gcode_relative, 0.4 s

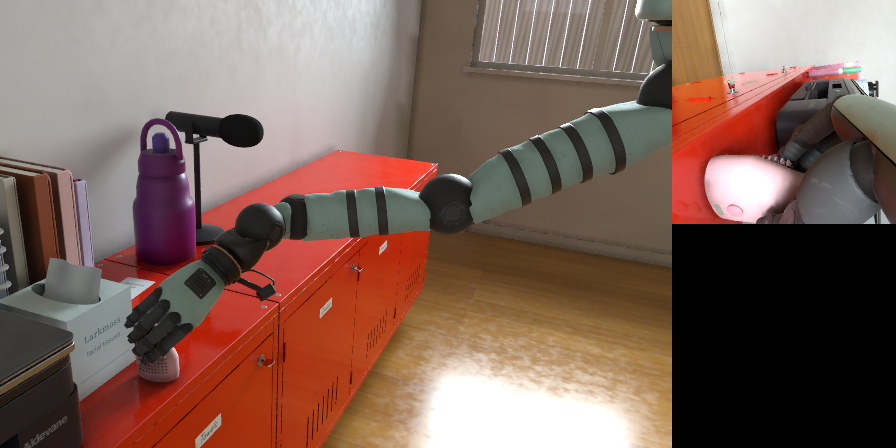R 644 445 50, 63 32 -71, -33 93 12, 27, tips 14 20 125, 22 63 126, 5 60 126, -11 54 122, -30 56 109. Base. Camera 153 1010 501, 34 -88 -33, -92 -38 5

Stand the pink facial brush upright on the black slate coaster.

G91 G1 X0.7 Y-44.2 Z27.6 A0.0 B0.0 C-6.3 S11.8
